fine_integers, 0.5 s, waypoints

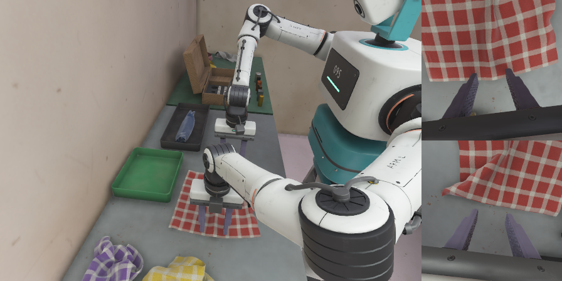R 386 -33 63, 0 0 -100, 100 -1 0, 54. L 420 220 29, 0 0 -100, -100 -2 0, 54. Base. Camera 408 623 624, 7 -81 -58, -99 -12 4
38614,-3299,6286,-22266,-22093,11,5404,41995,21963,2946,22426,-21998,14,5438,0,0,0

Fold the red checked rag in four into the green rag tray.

37800,-1911,6274,-24207,-20012,49,5404,42402,21525,5487,25345,-18577,13,5437,-18,-4,6
